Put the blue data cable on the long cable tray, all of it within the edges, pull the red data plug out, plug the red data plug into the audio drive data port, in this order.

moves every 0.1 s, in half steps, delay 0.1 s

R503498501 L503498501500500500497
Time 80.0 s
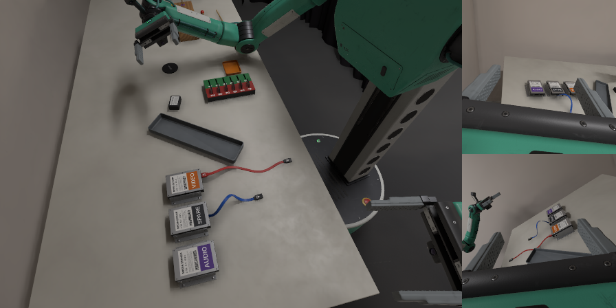C555 R447602411522507403410539483110e514638491 L550592273400508502502497600110e681635296

L496502506501498497500
L485508512504494494495
R501498502 L472518521508490488500
L459526532511486483493
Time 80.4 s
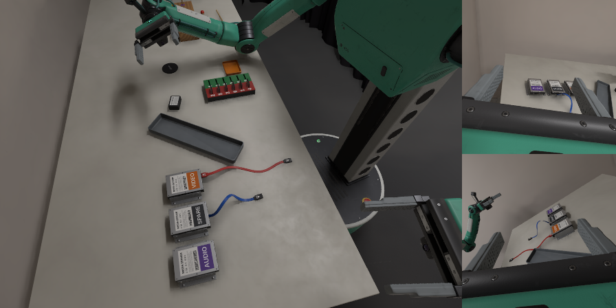C555 R447602411522507403410539483110e514638491 L546594276401513498497493600102e679635293

L452530537513484478500
L448534538515482477494
L446536539515480477500
L447534541514478475493
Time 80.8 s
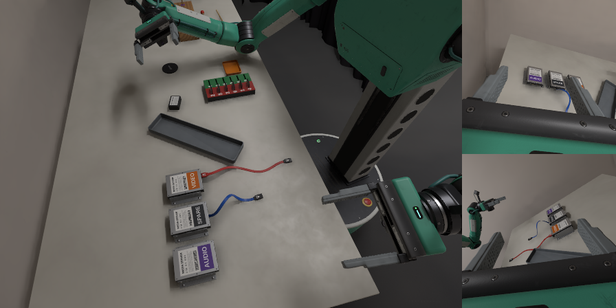C555 R447602411522507403410539483110e514638491 L534602284405530487482484597089e662639287

L447534541516478475500
L447534541517480477494
L447534541515480477500
L447536541514480475494
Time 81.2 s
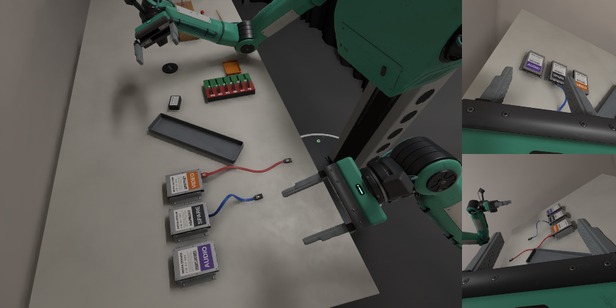C555 R447602411522507403410539483110e514638491 L522610293416548477462478590076e635644285

L448536543516480475500
L448534545517482477493e382504522
L448534545517482477500e396484507
L449534542516480475494e404468495
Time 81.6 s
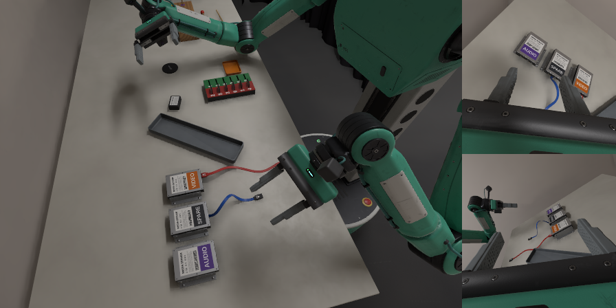C555 R447602411522507403410539483110e514639491 L509619303430566472445476580063e610645288

L449534542516480475500e409462495
L450534544517480477495e413462500
L454532543516482479500e420462502
L459528539512484481500e430462502
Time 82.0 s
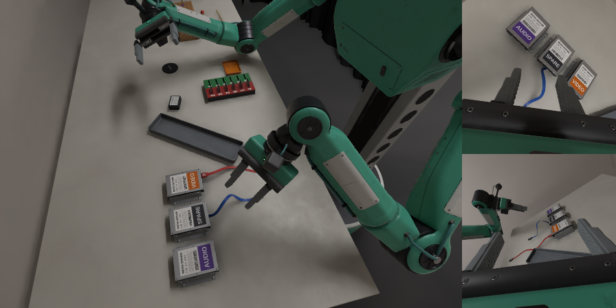C555 R447602411522507403410539483110e514639491 L498627312448581471429479568052e590636288

L468520529511488483500e448466502
L480512520509492490500e465476504
L491506510505496496500e482490502
L499500503502500499497
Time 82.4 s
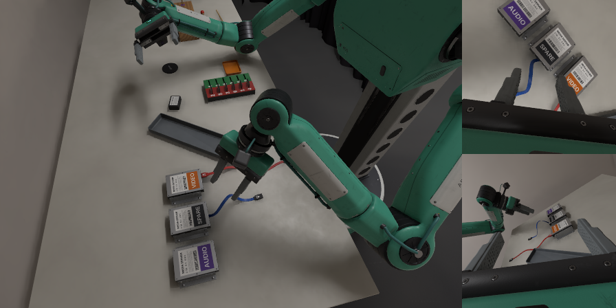C555 R447602411522507403410539483110e514639491 L492630317458586473423482561052e582631288

L503498501500500500497
L503498501
hold
hold
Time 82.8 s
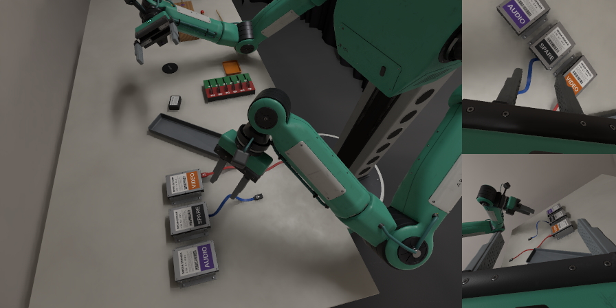C555 R447602411522507403410539483110e514639491 L492630317458586472423482561049e582631289

hold
L502498499
L504498499
hold
L504498499
hold
L502498499
L502498499500500500495
L502510499e505496492
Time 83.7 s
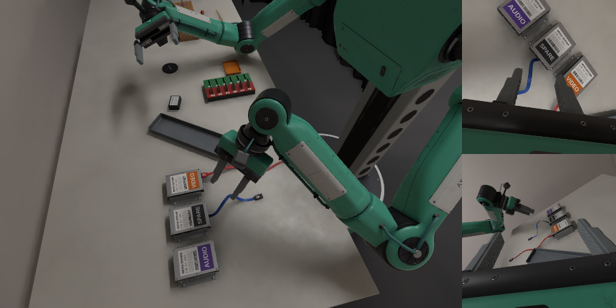C555 R447602411522507403410539483110e514639491 L492630317458586472423482561044e582631288

L500528500500502500490e515490482
L499544498e520484473
L500556500e520480469
L502556499e519480470
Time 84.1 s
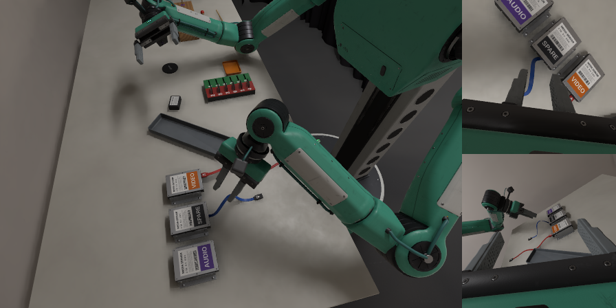C555 R447602411522507403410539483110e514638491 L492640317458586473423482562034e586627283

L501546497e513480476
L499536498e508482480
L500530500e506488487
L500520500
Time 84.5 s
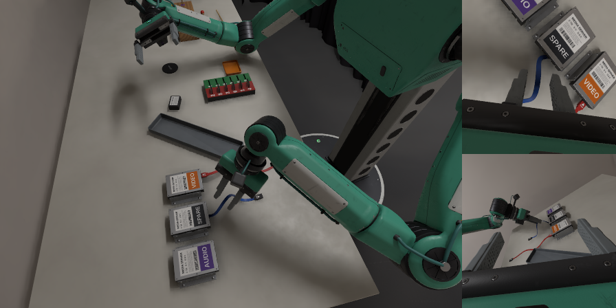C555 R447602411522507403410539483110e514638491 L492649317458586473423482562034e588624279

hold
hold
hold
hold
L503498501502500499466
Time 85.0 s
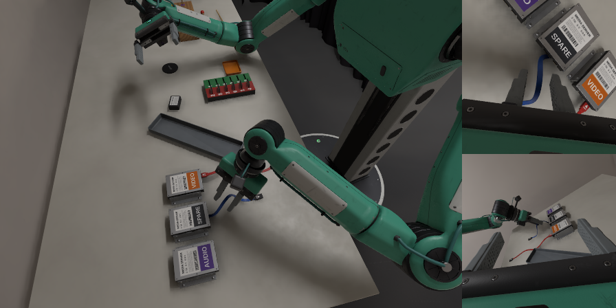C555 R447602411522507403410539483110e514638491 L491650317458586473423482562034e588624279

hold
L502498499
hold
L506498500
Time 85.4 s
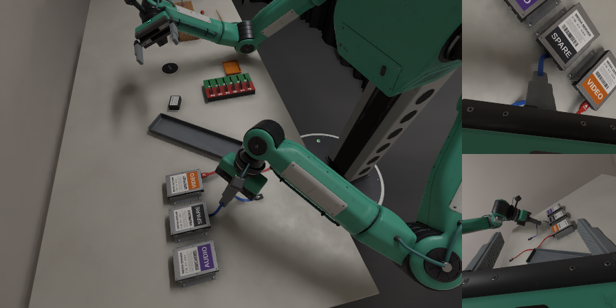C555 R447602411522507403410539483110e514638491 L491650317458587473423482562000e588624279

L521496505
L537492508
L550490509
L555486511
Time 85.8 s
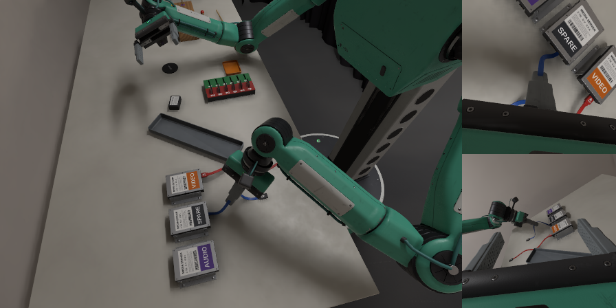C555 R447602411522507403410539483110e514638491 L499649318458587473423482562000e593624277

L556478513500502500500e524488478
L554466514500504500500e515464467
L548450514500506500500e507462472
L533436520500510500500e493466481
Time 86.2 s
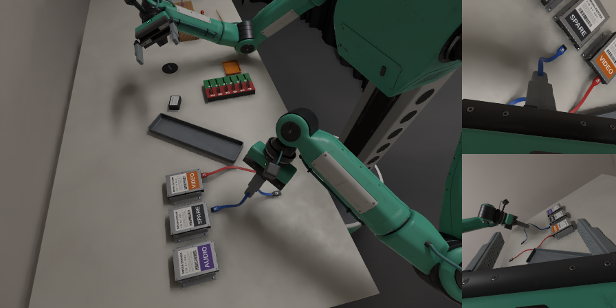C555 R447602411522507403410539483110e514638491 L510641321456586475425481564000e597619271

L505424532500518500500e467448485
L477424543498526501500e447448496
L459446556499532503500e443470513
L449470564501534502500
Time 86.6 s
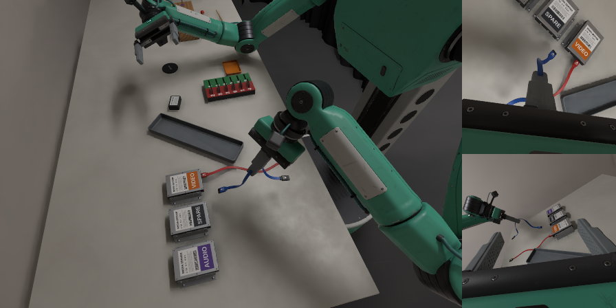C555 R447602411522507403410539483110e514638491 L506627330451586483439481577000e587610270

L445486570501536502500
L442492575499536503500
L441496577500536504500
L441496577501536504500
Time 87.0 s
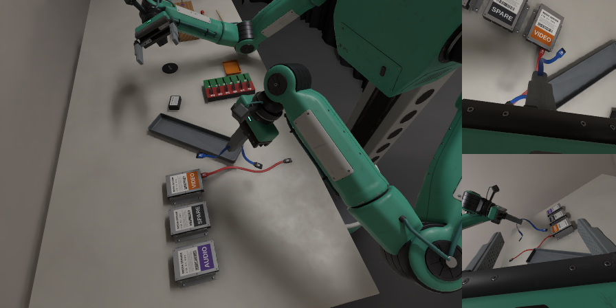C555 R447602411522507403410539483110e514639491 L493625347447585496462481591000e574609278

L443496577501536504500
L442496575500534504500
L442500575501524502500
L442502575501514502500
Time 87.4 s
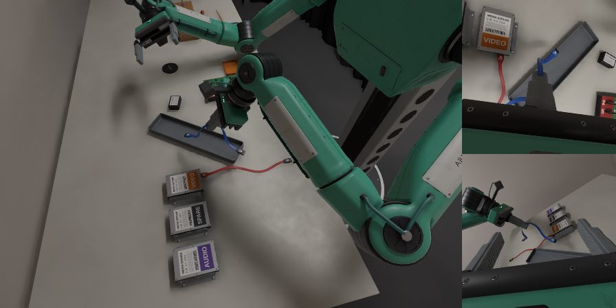C555 R447602411522507403410539483110e514639491 L479625364447584509485480597000e562608289

L445508570
L450512561501502502500
L467514542
L481512524
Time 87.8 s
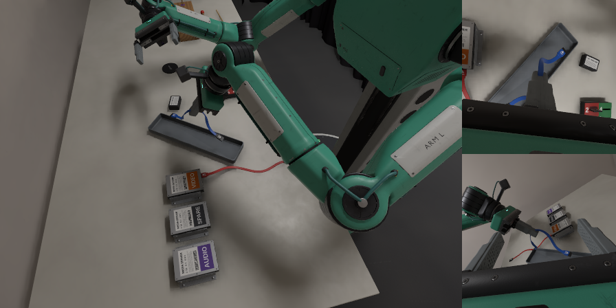C555 R447602411522507403410539483110e514639491 L468628377447584511488480597000e553608301

L493506509
hold
L504498499
hold
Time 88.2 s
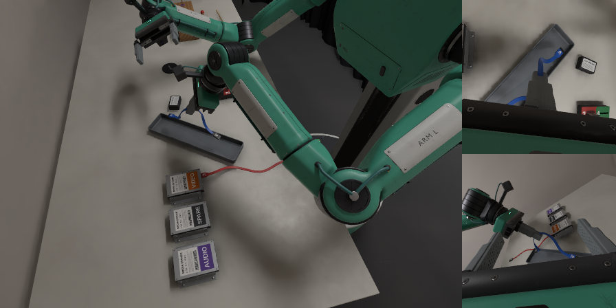C555 R447602411522507403410539483110e514639491 L467629379447584511488480597000e552608302

hold
hold
hold
hold
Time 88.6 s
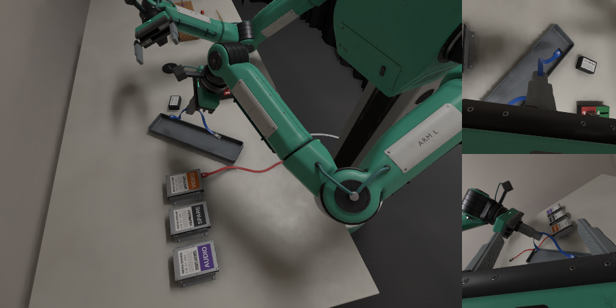C555 R447602411522507403410539483110e514639491 L467629379446584511488480597000e552609302

L502512493500502500500
L501528487500504500500
L502536489
L502538495
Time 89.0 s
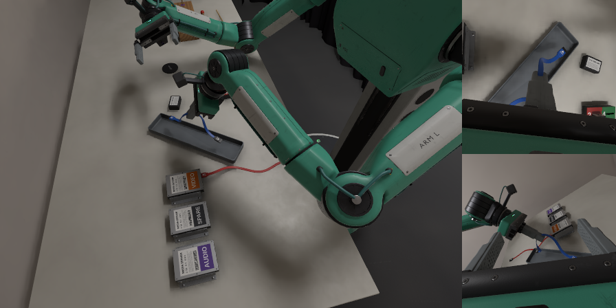C555 R447602411522507403410539483110e514639491 L467634377447584512490480597000e554611301

L502540499
L502540499
L504538499
L504538499
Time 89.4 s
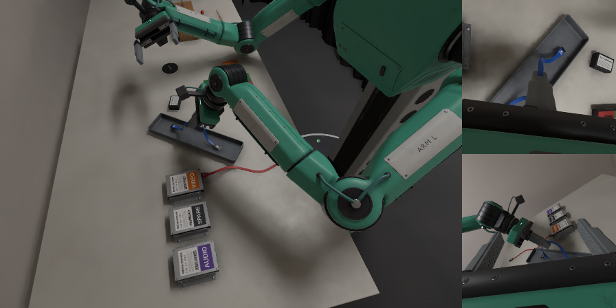C555 R447602411522507403410539483110e514639491 L467643377447584512490480597000e557615301

L504534500
L503524501
L502514499
hold
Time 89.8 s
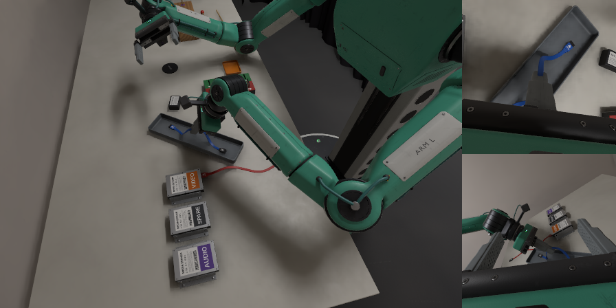C555 R447602411522507403410539483110e514639491 L467650377447584512490480597000e558618302

hold
hold
L504498499500500500530
hold
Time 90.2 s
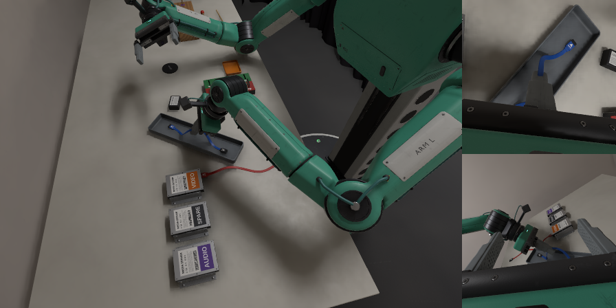C555 R447602411522507403410539483110e514639491 L467650377447584512490480597012e558618302

hold
hold
L502488499
L504472499
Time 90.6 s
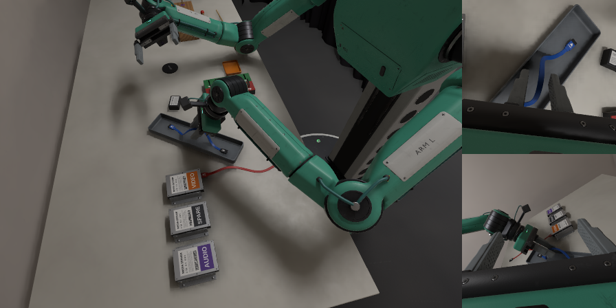C555 R447602411522507403410539483110e514639491 L467649377447584512490480597030e558618302

L509454495
L513436489
L519442465496498500500e500466472
L528474432489492498500
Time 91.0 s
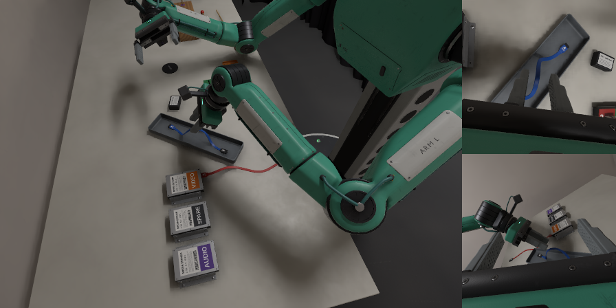C555 R447602411522507403410539483110e514638491 L470638373447584510489481598030e557612298

L532498409484490497500
L535512404482490498500
L533514411483490500500
L531512422487490499500
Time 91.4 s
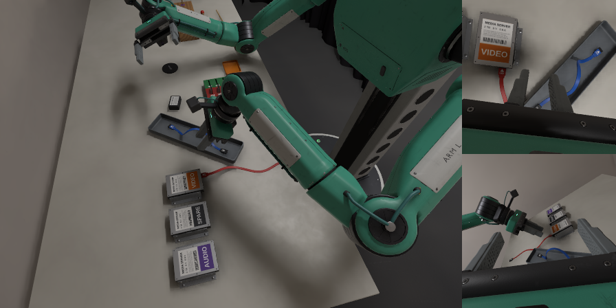C555 R447602411522507403410539483110e514638491 L477639353447585495482494598030e566610287

L524510438489492498500
L516506458493496498500
L511502477496498500500
L505500492
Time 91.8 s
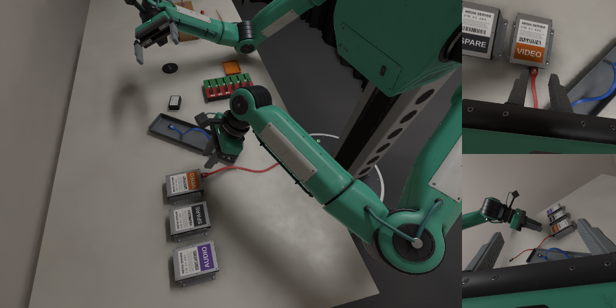C555 R447602411522507403410539483110e514638491 L480641343449585488478500597030e571609282

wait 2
L502498499
L499506498
L497522499
L497538497500500500497
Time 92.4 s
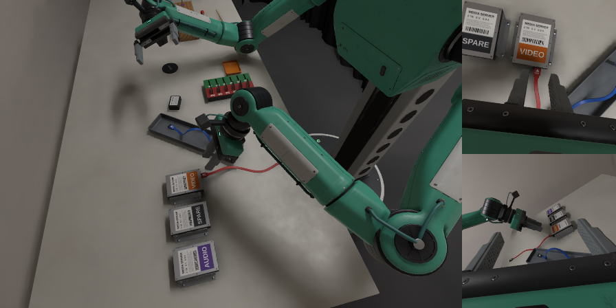C555 R447602411522507403410539483110e514638491 L480643343449585488477500597030e571610282

L494550496500502500497
L493552498
L496540500501500502500
L497530499
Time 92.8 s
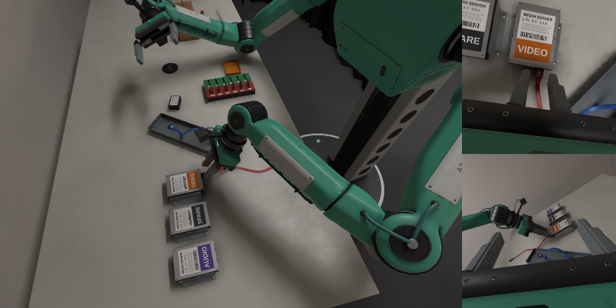C555 R447602411522507403410539483110e514638491 L478653342449585488478500598027e573615283

L499526498
L500518500
hold
hold
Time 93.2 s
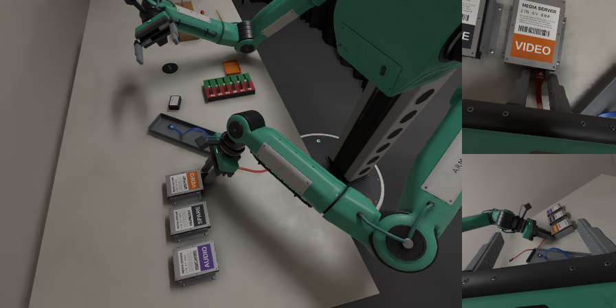C555 R447602411522507403410539483110e514638491 L478659342448585488478500598027e573617284

L502498499500500500473
hold
hold
hold
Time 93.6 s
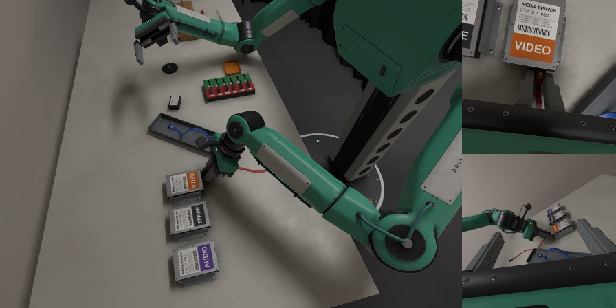C555 R447602411522507403410539483110e514638491 L478659342449585488478500598013e573617284

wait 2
L509498501
L516498503
L522498502
L525498504e504494492
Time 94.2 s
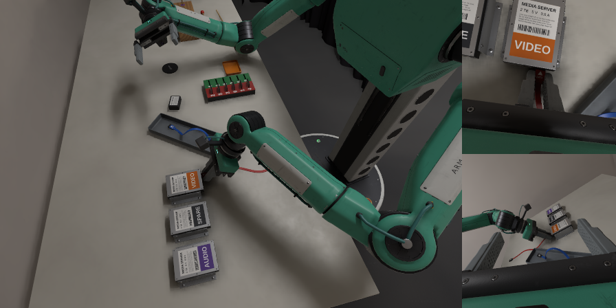C555 R446603411522507403410539483110e514638491 L478659342448585488478500598013e574617283

L516498503e500494496
hold
hold
L502498499
